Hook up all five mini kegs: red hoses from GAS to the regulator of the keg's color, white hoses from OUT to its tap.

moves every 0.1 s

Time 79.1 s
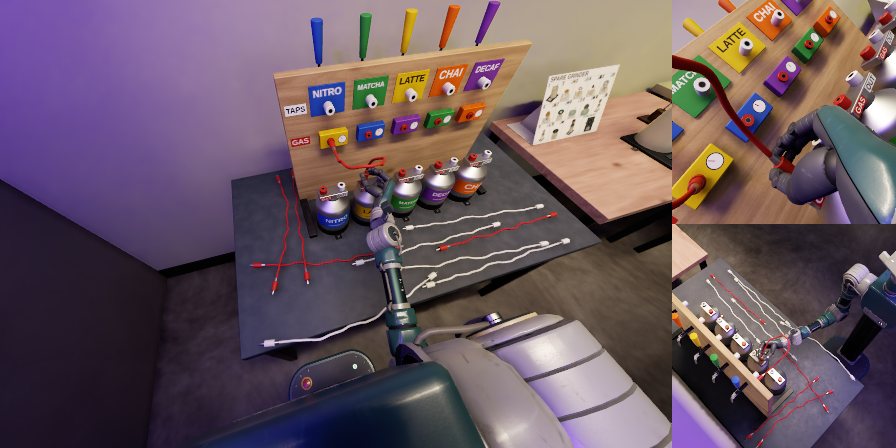C556 R525625381442498581581491558009t515533623i523556624m506559624r490541563l479539557e540639246 E484556

Rm499481490
Rt504536483i494483493m495481491r500500497l500500498
Rt503534485i492485494m497482492l500500498
Rt502530487i494486495m500484493r500501497l500500498
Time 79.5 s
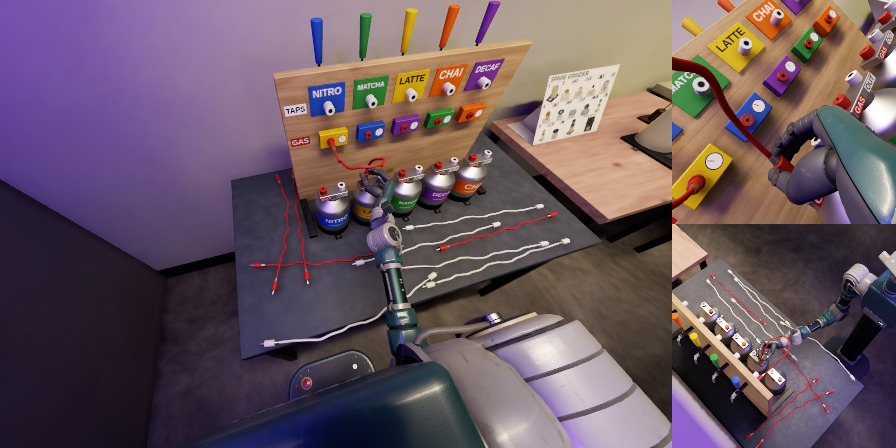C556 R525625381442498581581491558009t516532624i523556625m509558625r490541559l479540554e540639246 E484556

Rt502527490i498486495m496485494l500501498
Rt501523492i498488496m497487495r500501498
Rt501521493i497489496m497488495r500501498l500501499
Rt501518495i497491497m499489496l500501499
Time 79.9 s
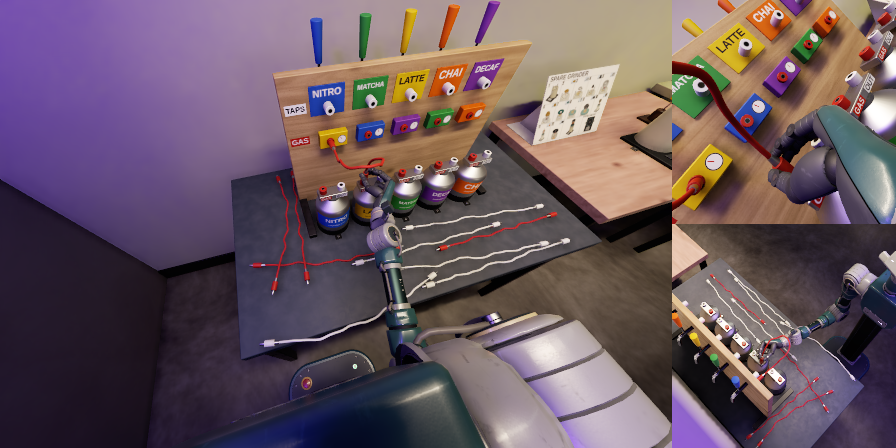C556 R526625381442498581581491558010t516531624i524555625m507558626r490542557l478541552e540639246 E484556

R498499499t500515496i498493497m499491496r500501499
Rt501513497i499493498m500492497
R498499499t500511497i499494498m499493497
Rt500510498i499495499
